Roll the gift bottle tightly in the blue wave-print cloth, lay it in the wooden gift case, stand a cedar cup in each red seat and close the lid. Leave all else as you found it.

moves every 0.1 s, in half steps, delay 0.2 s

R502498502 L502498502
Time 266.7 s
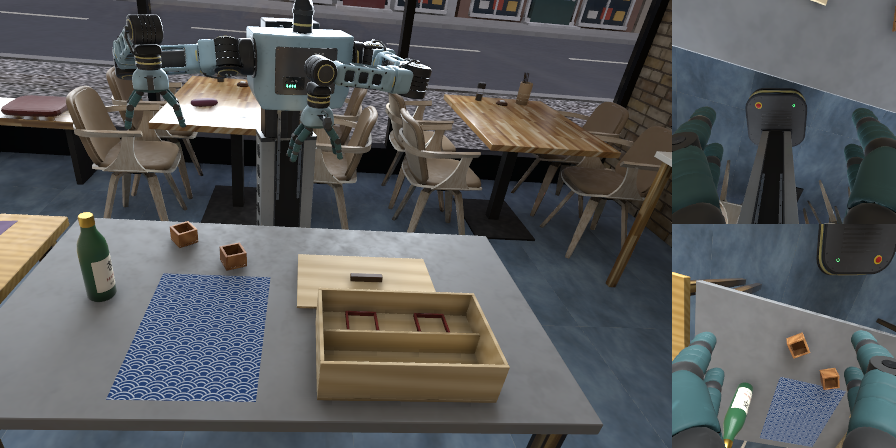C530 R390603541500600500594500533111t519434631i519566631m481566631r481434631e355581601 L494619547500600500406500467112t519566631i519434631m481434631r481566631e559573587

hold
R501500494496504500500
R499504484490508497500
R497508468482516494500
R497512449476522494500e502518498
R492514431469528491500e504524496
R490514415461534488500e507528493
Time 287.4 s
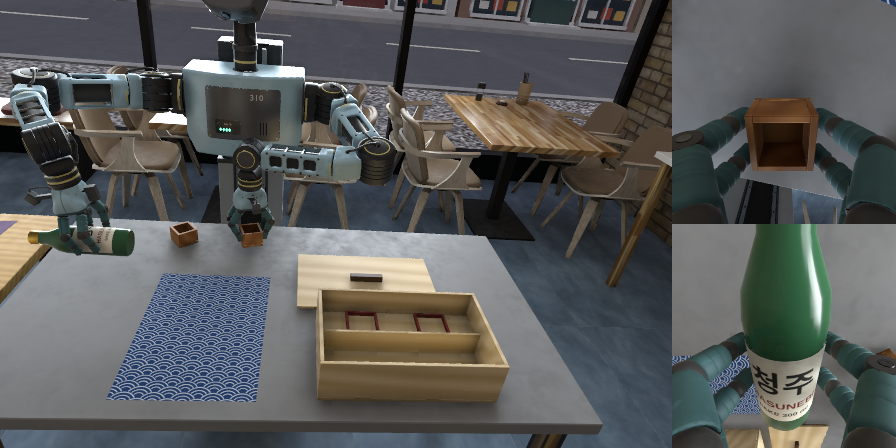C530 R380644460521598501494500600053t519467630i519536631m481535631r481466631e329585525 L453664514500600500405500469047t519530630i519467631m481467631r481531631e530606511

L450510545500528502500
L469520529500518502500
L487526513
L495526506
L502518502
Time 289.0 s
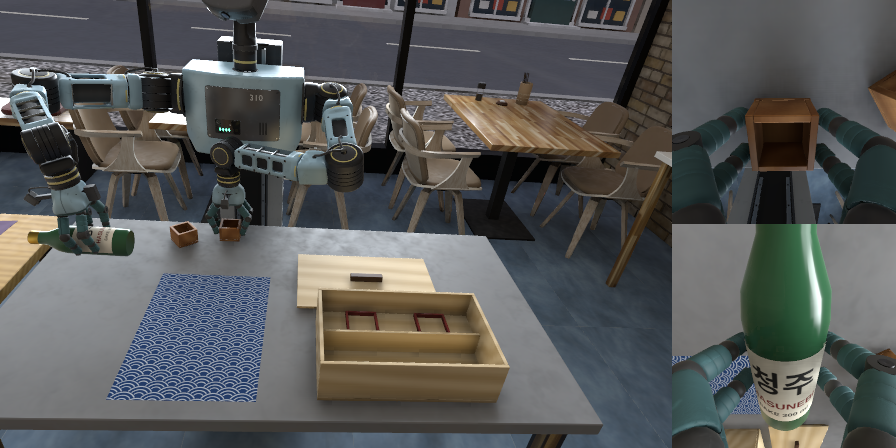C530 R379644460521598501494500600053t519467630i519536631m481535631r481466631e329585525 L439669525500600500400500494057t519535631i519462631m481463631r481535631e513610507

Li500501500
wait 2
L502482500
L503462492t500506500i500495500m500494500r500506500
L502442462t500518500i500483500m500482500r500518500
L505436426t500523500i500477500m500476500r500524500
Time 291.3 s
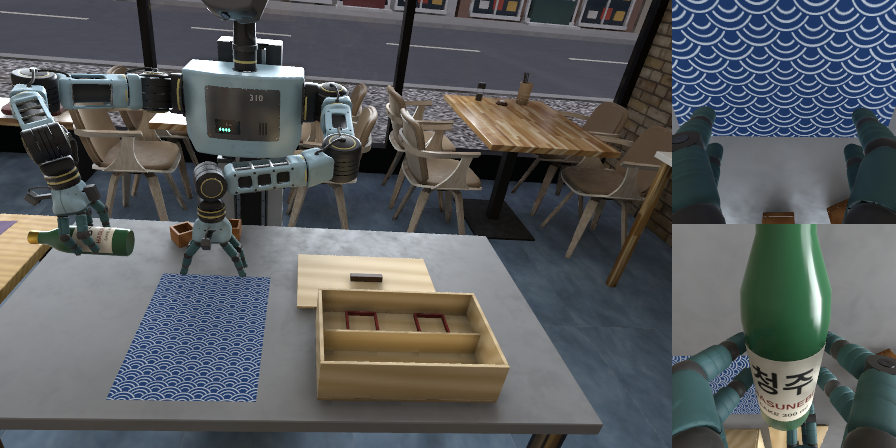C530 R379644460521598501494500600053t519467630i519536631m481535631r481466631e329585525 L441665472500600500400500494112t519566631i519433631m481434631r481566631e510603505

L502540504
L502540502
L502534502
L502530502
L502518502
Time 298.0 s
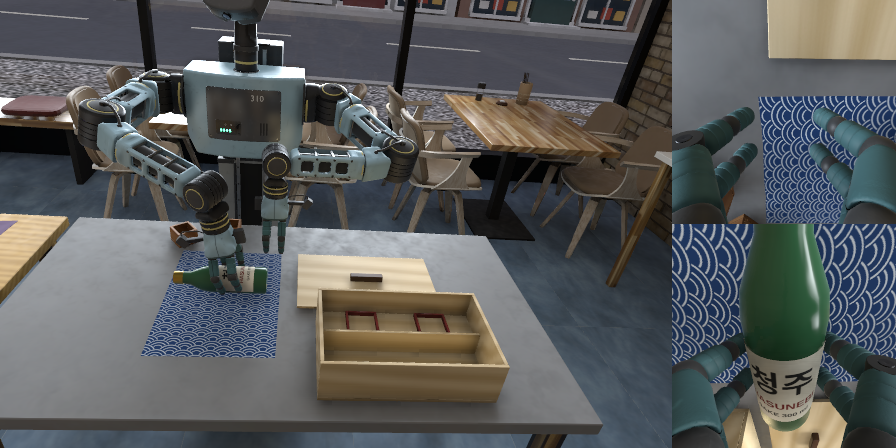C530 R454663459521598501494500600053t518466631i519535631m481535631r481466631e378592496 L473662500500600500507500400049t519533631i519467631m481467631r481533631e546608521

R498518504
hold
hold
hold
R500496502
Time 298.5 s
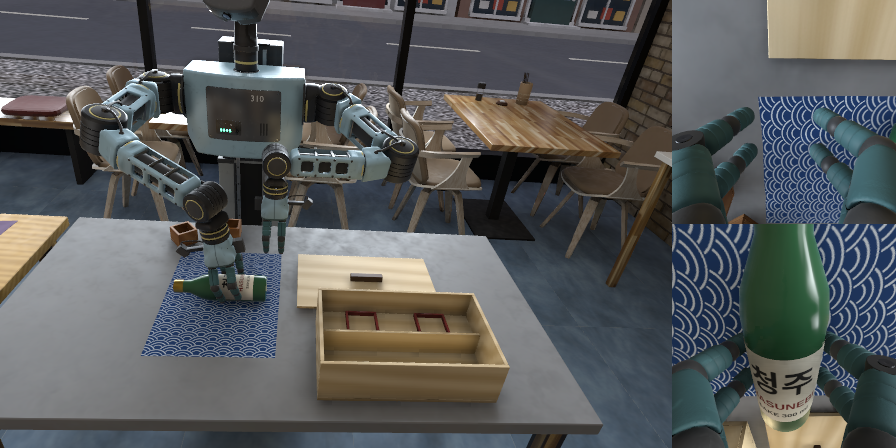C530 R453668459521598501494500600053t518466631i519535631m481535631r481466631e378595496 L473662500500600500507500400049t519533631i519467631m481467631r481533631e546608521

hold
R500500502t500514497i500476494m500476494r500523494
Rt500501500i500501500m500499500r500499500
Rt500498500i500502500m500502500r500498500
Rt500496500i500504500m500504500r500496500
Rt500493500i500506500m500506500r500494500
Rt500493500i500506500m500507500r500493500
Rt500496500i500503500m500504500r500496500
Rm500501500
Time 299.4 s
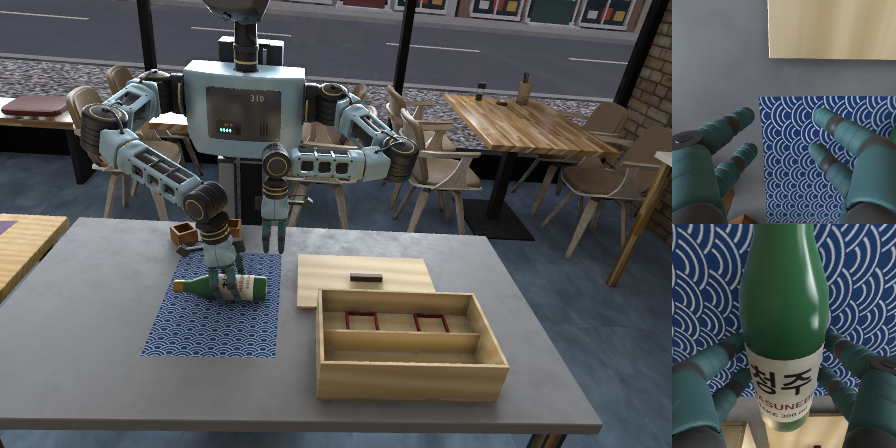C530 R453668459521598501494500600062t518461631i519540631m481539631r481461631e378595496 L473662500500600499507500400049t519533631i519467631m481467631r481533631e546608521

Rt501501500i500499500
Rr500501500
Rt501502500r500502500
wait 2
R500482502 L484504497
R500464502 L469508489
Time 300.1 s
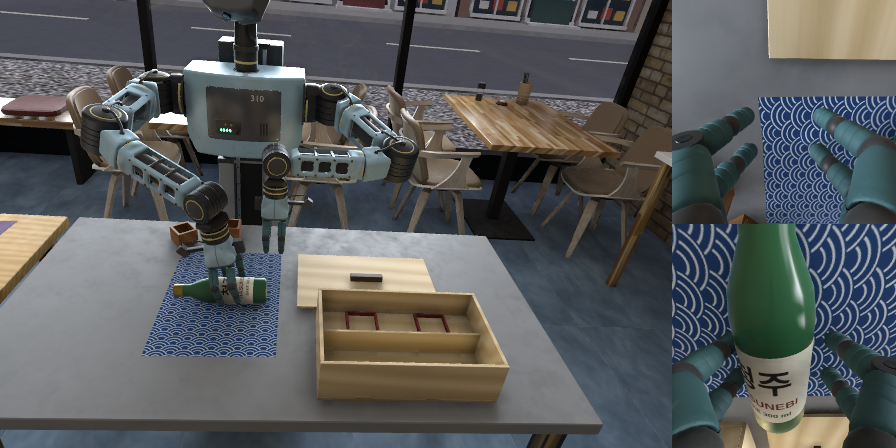C530 R454668459520598501494500600068t519457631i519542631m481543631r481457631e378595496 L473662500500600500507500400049t519533631i519467631m481467631r481533631e546608521

R498426504r500502500 L457512484e460504472
R493400507i500495500m500495500r500506500 L457512484
R479406526500500504500t499500500 L469508491500500500500
R465434549499500508500i500495500m500495500r500505500
R451478568499498512500i500495500m500495500r500505500
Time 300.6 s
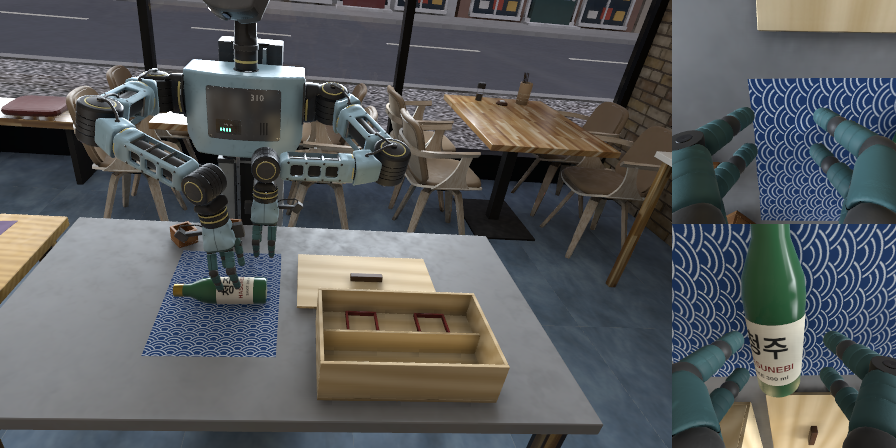C530 R453656459521598501494500600065t519458631i519540631m481541631r481460631e377590496 L466664497500600500507500400049t519533631i519467631m481467631r481533631e541609518

R445510577501498512500i500495500m500495500r500505500
R440530581501500514500t500507500i500491499m500491499r500509499
R438538581501500514500t500520497i500474494m500474494r500526494e457490514
R438538581501500514500t500505500i500499500m500499500r500500501
R440538581501500514500t500503500i500500501m500500501r500499501
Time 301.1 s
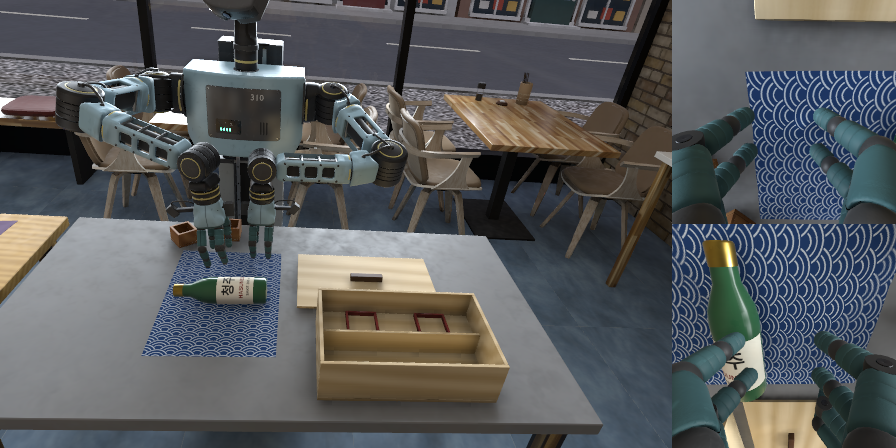C530 R442654473513599500493501600053t518462631i519531631m481532631r481469631e366584499 L465665497500600500507500400049t519533631i519467631m481467631r481533631e539609516

R440538583501500514500t500496501i500512502m500512502r500487502
R442538579501500514500m500507501
R452532566501500512500r500495500
R465524549
R479514528
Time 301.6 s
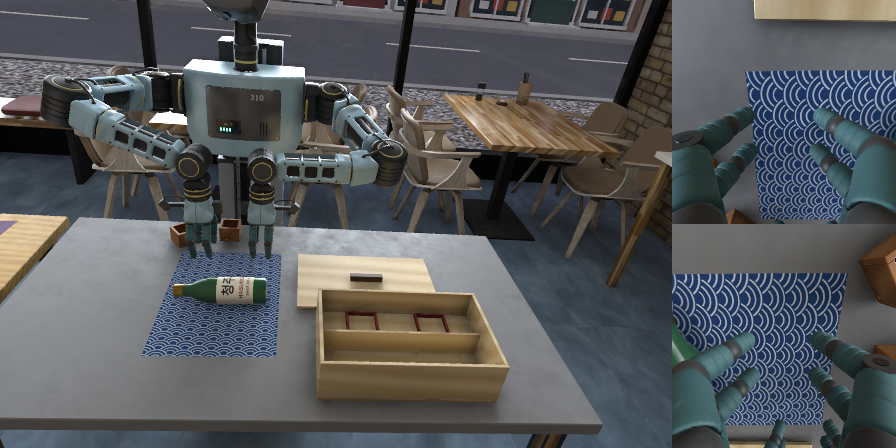C530 R429663491502600499493501600048t518467631i519532631m481532631r481468631e356583502 L465665497500600500507500400049t519533631i519467631m481467631r481533631e539609516

R491506515
hold
R500498502500500502500
hold
hold
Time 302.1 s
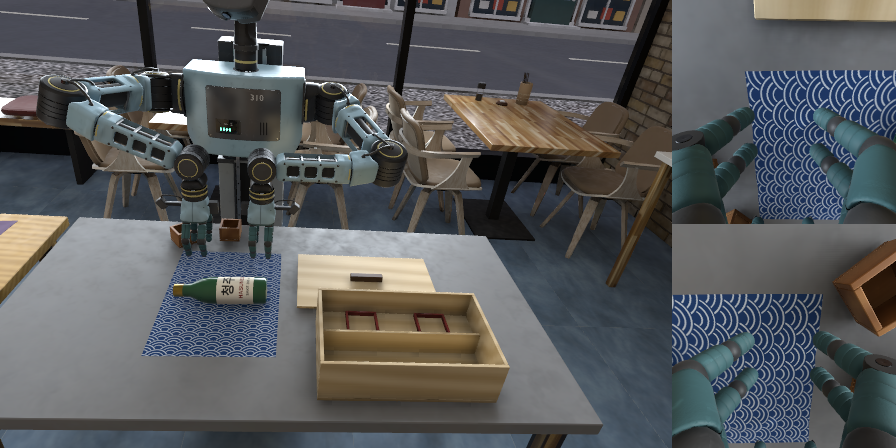C530 R426665494501600500494500600049t518467631i519532631m481533631r481467631e355583503 L465665497500600500507500400049t519533631i519467631m481467631r481533631e539609516

R500500502
R500508502 L500508502
R500524502 L500522502
R500534502500498500500 L500534502
R500540502 L500538502
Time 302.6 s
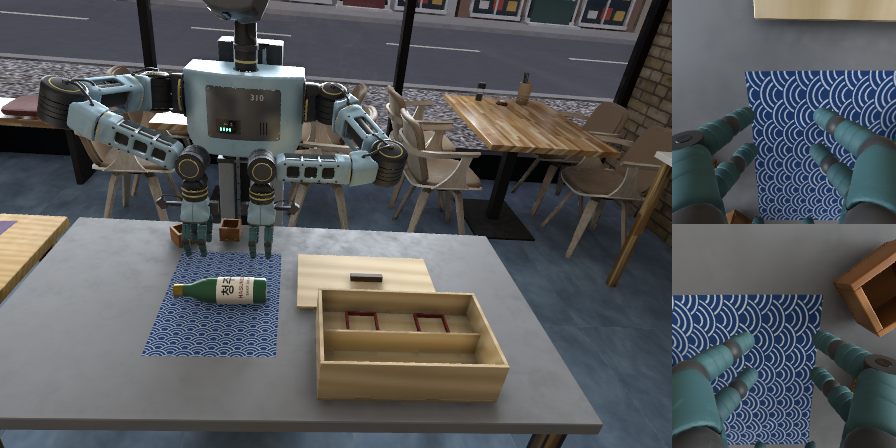C530 R426665494500600500493500600049t518467631i519532631m481533631r481467631e355583503 L465665497500600500507500400049t519533631i519467631m481467631r481533631e539609516

R500538504 L500536502
R500534504 L500532502
R500524502 L500524502
hold
R500506502
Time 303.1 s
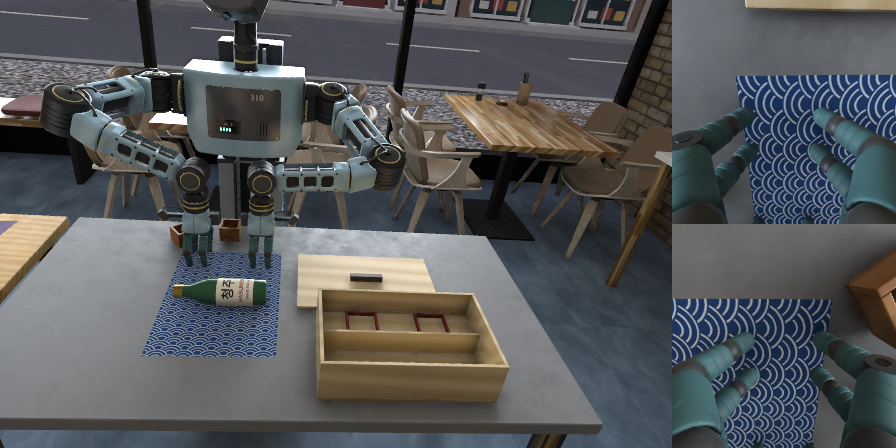C530 R426673494500600500493500600049t518467631i519532631m481533631r481467631e356587502 L465673497500600500507500400049t519533631i519467631m481467631r481533631e538612517

hold
Ri500501501 Lm500499501
Rt501499501r500499501 Li500499501
hold
Rt500505500i500495500m500495500r500505500 Lt500495500i500505500m500505500r500495500
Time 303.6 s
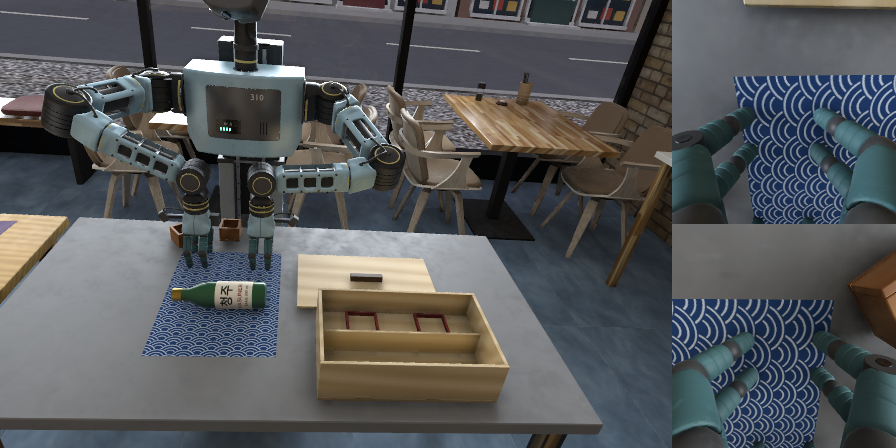C530 R426673494500600500493500600049t518467631i519532631m481533631r481467631e357588502 L465674497500600500507500400050t519533631i519467631m481467631r481533631e538613517

R500506498 L500504498
R500506496t500505500 L500504496t500495500i500505500r500495500
R499506494t500505500i500495500m500495500r500505500 L501504494t500495500i500505500m500505500r500495500
R499506494t500505500i500495500r500504500 L501504492t500495500i500505500m500505500r500495500
R499506494t500505500m500496500r500504500 L501504492t500495500i500505500m500505500r500495500
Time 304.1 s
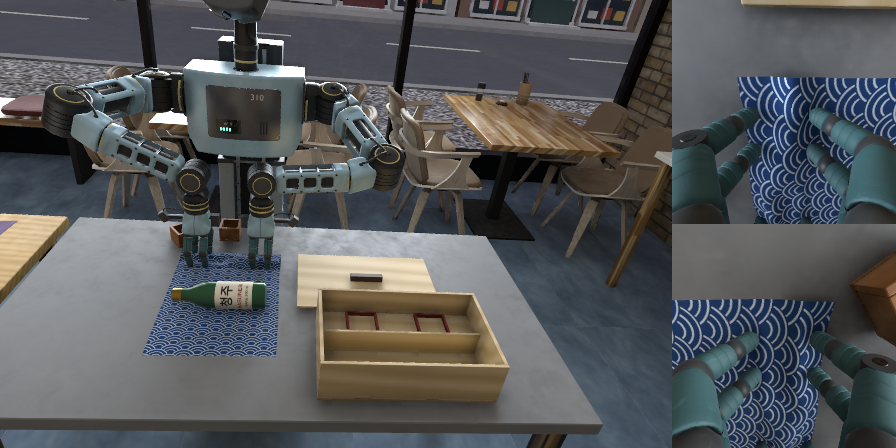C530 R426673494500600500493500600041t519472631i519529631m481529631r481471631e357588502 L465673497500600500507500400041t519529631i519471631m481471631r481529631e538613517

R501506494t500505500i500495500m500496500r500504500 L501504492t500495500i500505500m500505500r500495500
R501506492t500505500m500496500r500504500 L501504494t500495500i500505500m500505500r500495500
R501506492t500505500i500496500m500496500r500504500 L501504494t500495500i500504500m500505500r500495500
R499506494t500505500i500496500m500496500r500504500 L501504494t500495500i500504500m500504500r500495500
R499506494t500504500i500496500m500496500r500504500 L503504492t500495500i500504500m500504500r500495500
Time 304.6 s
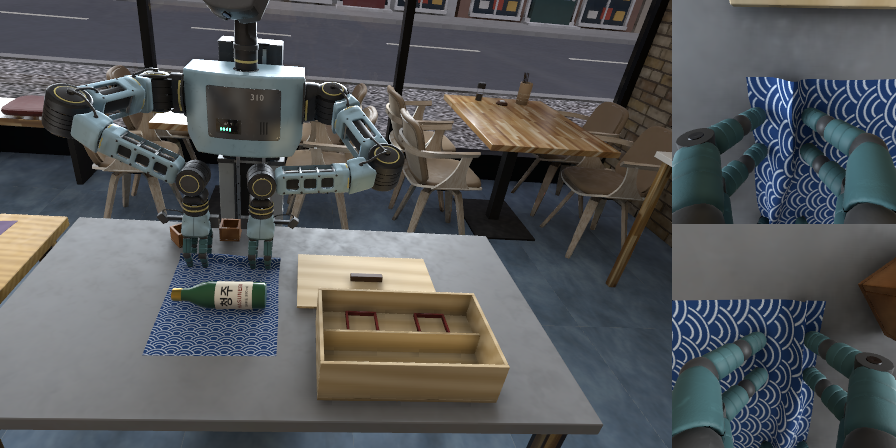C530 R426673492500600500493500600029t518478631i519524631m481524631r481477631e357588501 L465673495500600500507500400028t519522631i519478631m481478631r481523631e538613517

R499506494t500504500i500496500m500496500r500504500 L503504492t500495500i500504500m500504500r500495500
R501506494t500504501i500496501m500502501 L501504492t500495500i500504500m500504500r500495500
R501506494t500504501i500496501r500503501 L501504494t500495500i500504500m500504500r500495500
R501506492t500504501i500496501r500503501 L501504494t500496500i500504500m500504500r500496500
R501506492t500505500i500495500r500504500 L501504494t500496500i500504500m500504500r500496500
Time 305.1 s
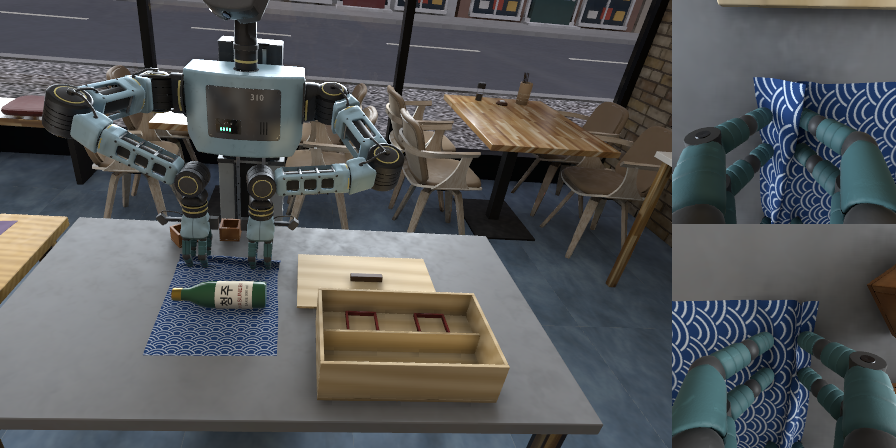C530 R426673490500600500493500600018t518485631i519519631m481521631r481483630e357588501 L465673493500600500507500400015t519515631i519483631m481483631r481516631e537612517

R501508494t500505500i500495500r500505500 L501504492t500496500i500498500m500499500r500496500
R501508494t500505500i500495500r500504500 L501504492t500496500r500496500
R499508494t500505500i500495500r500504500 L501504494t500496500r500496500
Rt500505500i500495500r500504500 L500504496t500496501r500496501
Rt500505500i500495500r500504500 Lt500496501r500496501
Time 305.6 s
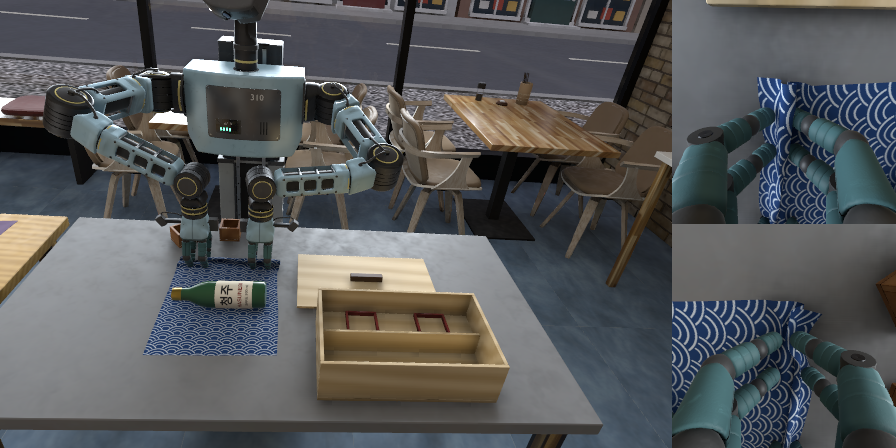C530 R427673489500600500493500600004t518492631i519513631m481524631r481489631e358588501 L465674491500600500507500400008t519508631i519484630m481485630r481510631e537612516

Rt500505500i500495500r500504500 Lt500496500m500499500r500496500
R500508502t501500500i500499500r500504501 Lt500495500i500499501m500499501r500495500
Rr500504500 Lr500495500
R500506502t500499499r500505500 L502502502r500496500
R498494498t500502499i500498499m500498499r500502499 L502490498t500494497i500511497m500510497r500491495
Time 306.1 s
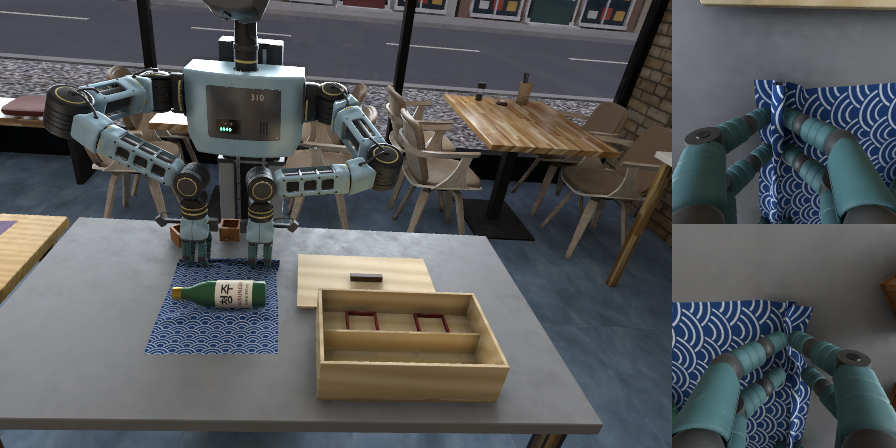C530 R427673488499600500493500600000t518495632i519511632m481524631r481494631e358588501 L465673491500600499507499400003t518502631i519483631m481484631r481504631e537612516

R499478490t500512494i500482491m500482494r500516491 L501476492t500484490i500526487m500526487r500477484
R502456482t500522488i500469481m500467485r500528480e500474502 L501452484t500476483i500538476m500538476r500467472
R502438478t500527482i500461471m500462478r500532472 L502438478t500475482i500539474m500539474r500465470
R503430472r500530474 L503430472
R503430466 L503432464
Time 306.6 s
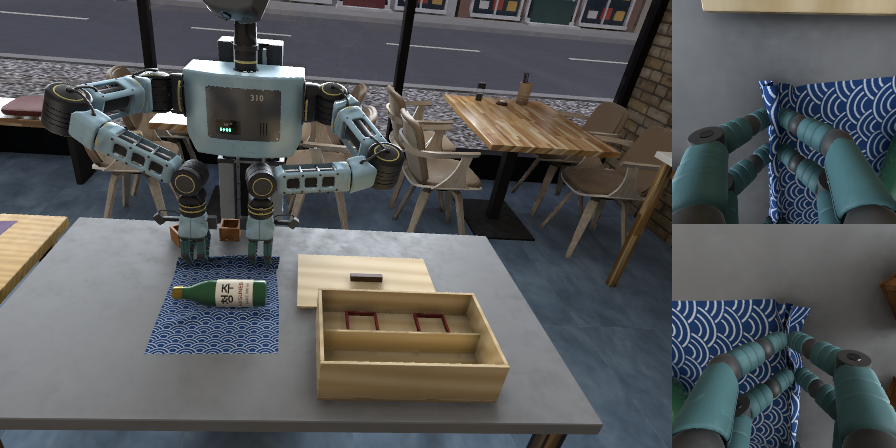C530 R427668485500600500493500600000t518496631i519510631m481517629r481502628e357585502 L466667488500600500507500400000t518499630i519485630m481486631r481501630e537610516

R502434458 L502434458
R504438456 L502440456
R504450462 L502448460
R503460470 L503460470
R502476482500500500500 L501476484
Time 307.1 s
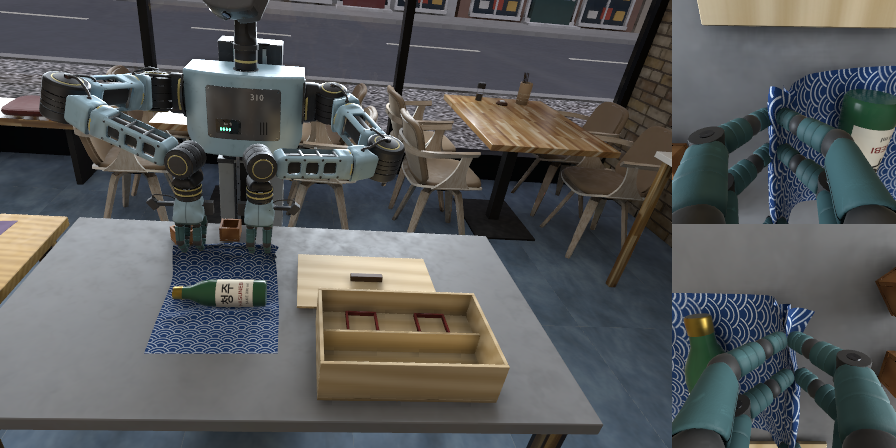C530 R427655478500600500493500600000t518496631i519510631m481517629r481502628e357580502 L466655480500600500507500400000t519500630i519486630m481486631r481500630e535604513

hold
hold
R500500502
hold
hold
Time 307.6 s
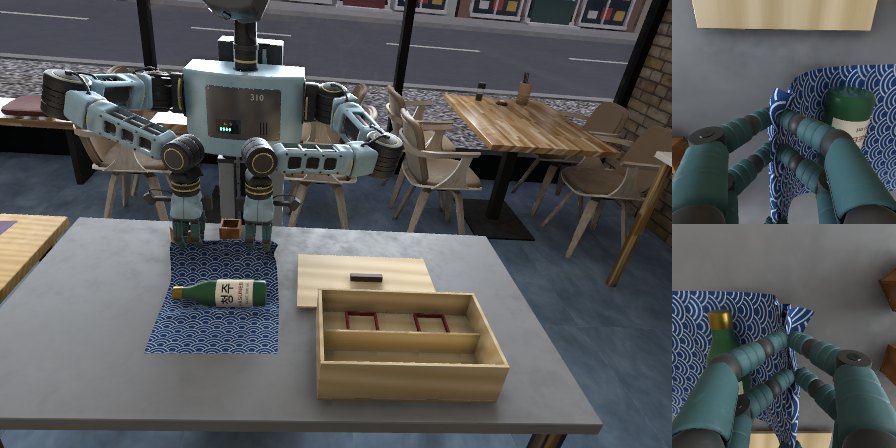C530 R428651474500600500493500600000t518496631i519510631m481517629r481502628e358579502 L466651477500600500507500400000t518500630i519486630m481486631r481500630e534602512

hold
hold
R500500502
hold
hold
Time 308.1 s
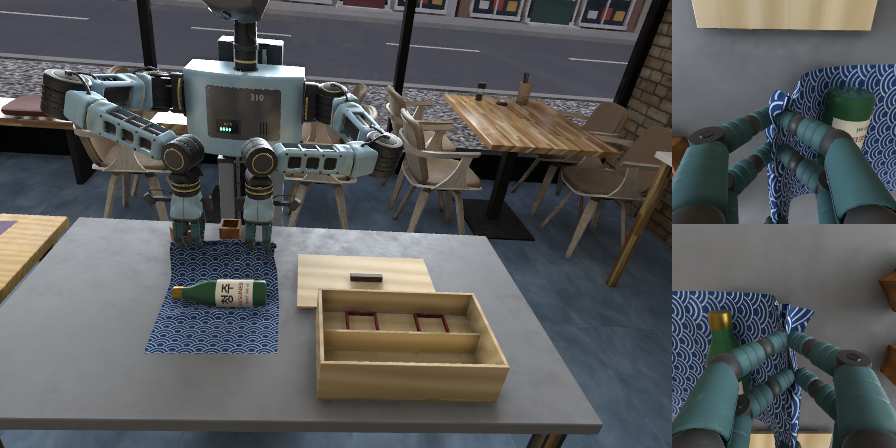C530 R428651474500600500493500600000t518496631i519510631m481517629r481502628e358579502 L466651477500600500507500400000t518500630i519486630m481486631r481500630e534602512

hold
R502500502 L500498502
hold
hold
R500500502
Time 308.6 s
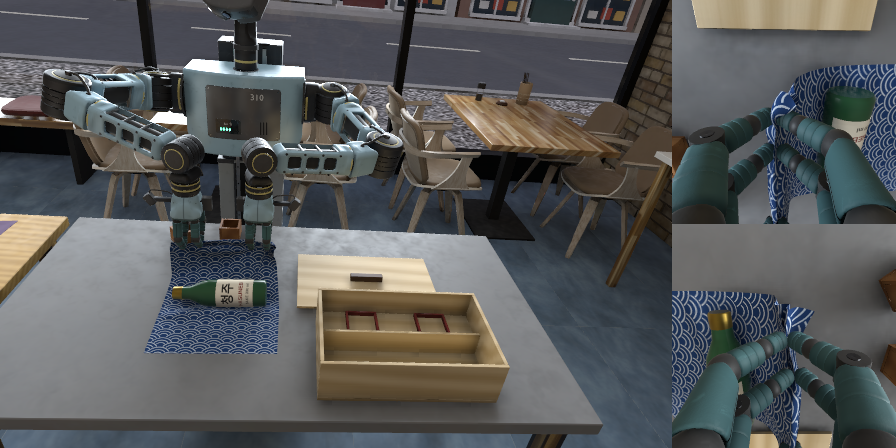C530 R428651474500600500493500600000t518496631i519510631m481517629r481502628e358579502 L466651477500600500507500400000t518500630i519486630m481486631r481500630e534602512

hold
hold
hold
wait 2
R501494488 L501496488
R502490474 L503492472
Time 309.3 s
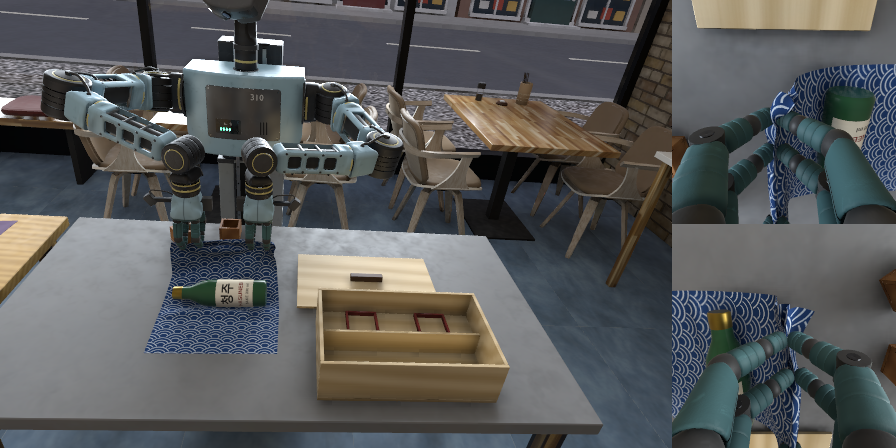C530 R428651474500600500493500600000t518496631i519510631m481517629r481502628e358579502 L466651477500600500507500400000t518500630i519486630m481486631r481500630e534602512

R502486452 L504486452
R504484438 L504482438
R505486430 L505484428
R505490426 L505490426
R505502426 L507502426
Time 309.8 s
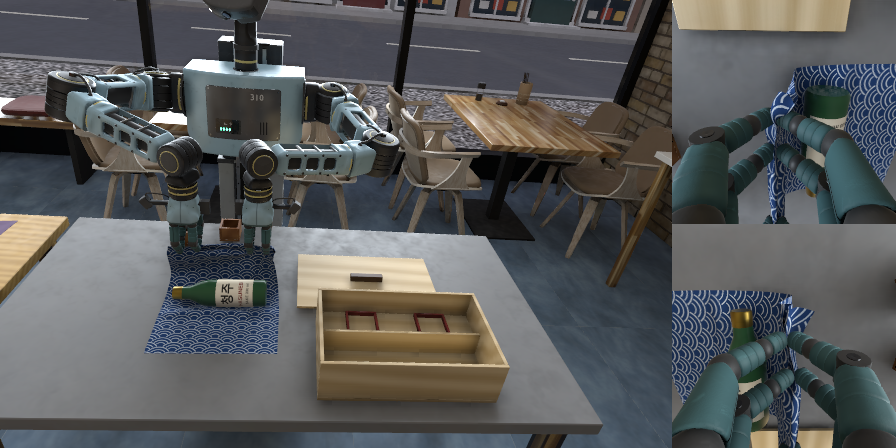C530 R428649464500600501493499600000t518496631i519510631m481517629r481502628e362579500 L467649467500600501507501400000t518500630i519486630m481486631r481500630e530600510

R505514430 L505516428
R504532440 L504532438
R503542450 L503544450
R504546460 L504546460
R503540464 L503542464
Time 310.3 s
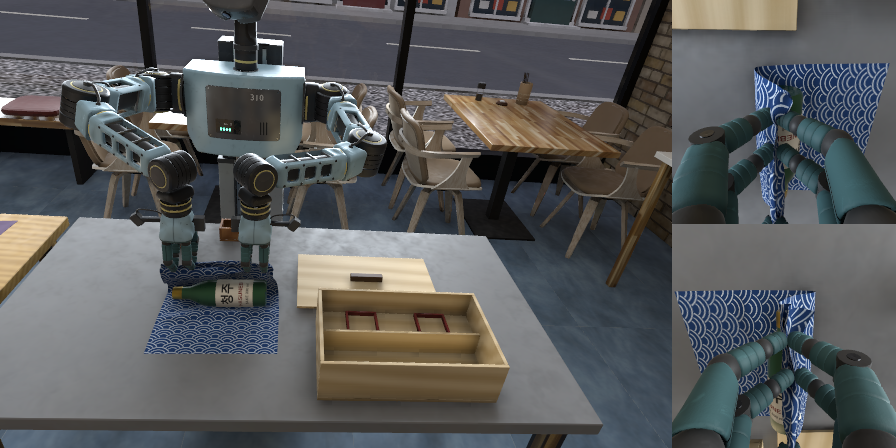C530 R429653450500600501493499600000t518496631i519510631m481517629r481502628e371584497 L468652452500600501507501400000t518500630i519486630m481486631r481500630e522600507

R503532468 L503532468
R501526470i500462472r500529475 L503526472t501476482i500537475m500538474r500466471
R502516478t500517489i500471482m500473487r500519485 L502516478t501485489i500529484m500530483r500476482
R501508484t500499497i500492495m500490497r500497498 L501508484t501505498i500510496m500510495r500500496
R501500490t500485500i500509499m500503501r500480502 L501500488t500517500i500495500m500495500r500518501
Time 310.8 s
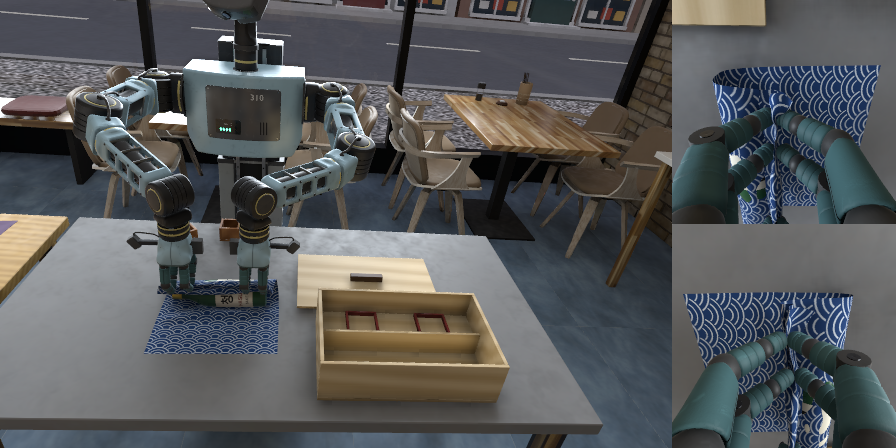C530 R430659443500600501493499600000t518496631i519510631m481517629r481502628e376588496 L469659446500600500507500400000t518500630i519486630m481486631r481500630e517602506

R501498492t500483501i500512501m500506502r500477503 L501498490t500520501i500491501m500492500r500521501
R501498492t500484502i500514502r500479503 L501498492t500518502i500488502m500490502r500521502
R501498492t500494500i500508501r500490501 L501498492t500508501i500494501m500494501r500510501
R501498492t500499500i500503500r500497500 L501498494m500498501r500503501
R501498492 L501500492t500499500r500499500
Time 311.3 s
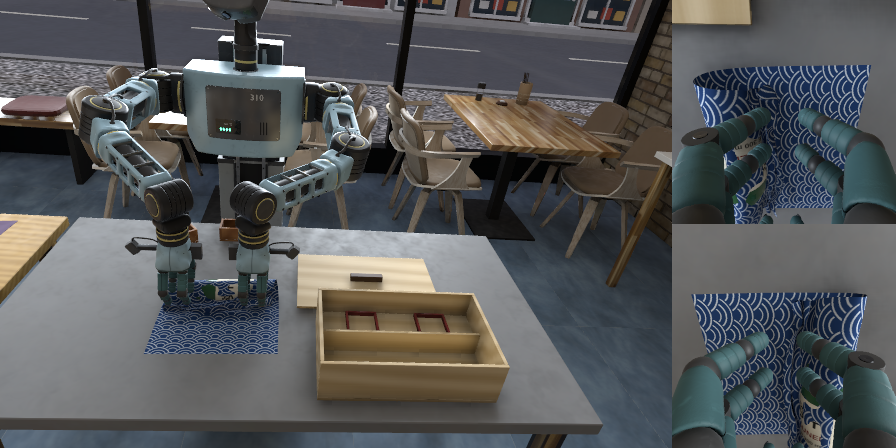C530 R430660440500600500493500600026t518478631i519520631m481520631r481480631e379590496 L469660443500600500507500400025t518521631i519480631m481480631r481521631e514602505

R499500486t500501500r500501500 L501502486
R500494482 L502498480
R493462489 L502472482
R479428508 L501438490
R446422541500498500500 L500410500
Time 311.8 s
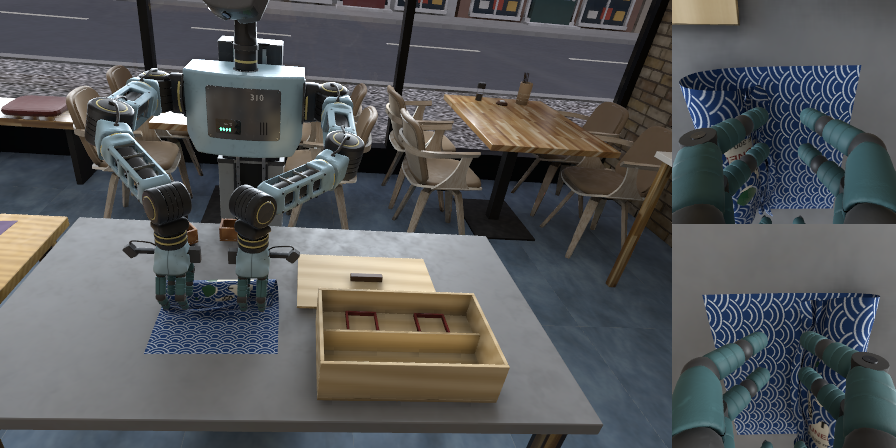C530 R430660437500600500493500600026t518479631i519521631m481521631r481479631e382591496 L469660439500600500507500400026t518521631i519479631m481479631r481521631e510601504

R411438572e373448528 L499400506
R385460594500496500500 L499414506
R374472603 L500436502
R372478604502496500500 L500464502
R374478605
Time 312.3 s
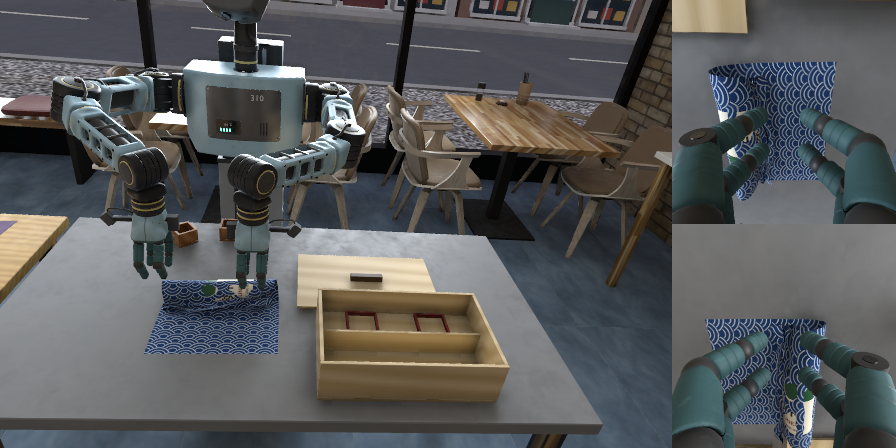C530 R413647450500600499491501600026t518479631i519521631m481521631r481479631e357580502 L469642438500600500507500400026t518521631i519479631m481479631r481521631e510593504

R374480605504496500500
R374480605504496502500
R374480605504496502500
R374478605502496502500
R376478605502496500500
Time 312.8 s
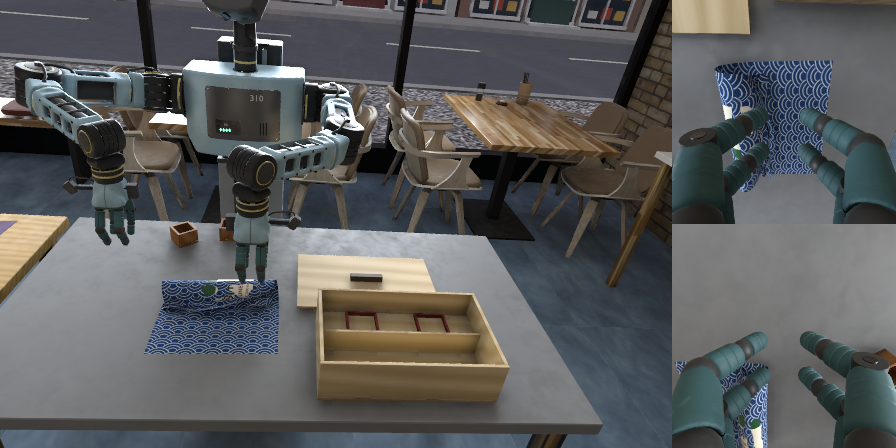C530 R386642471500600499488501599026t518479631i519521631m481521631r481479631e330581524 L469640438500600500507500400026t518521631i519479631m481479631r481521631e509592503

R378480603502496500500
R386482598504496502500
R397484589504496502500
R419486569
R443490549
